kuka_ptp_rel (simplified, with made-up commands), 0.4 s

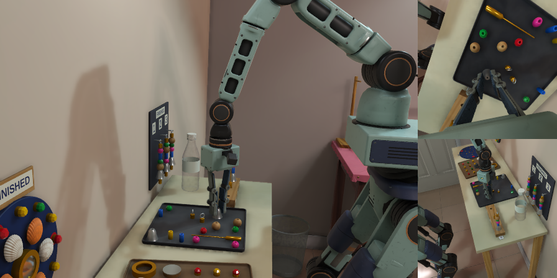R joints -12 51 -2 111 7 18 49, 464 78 35, 0 1 -100, 71 71 0, 20. Torso joints 390. Base. Camera 341 1151 499, 14 -96 -24, -99 -15 4

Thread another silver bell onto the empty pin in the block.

PTP_REL {A1 1.86, A2 -4.27, A3 0.23, A4 1.83, A5 -1.51, A6 2.39, A7 -2.81}
GRIP(0.0)
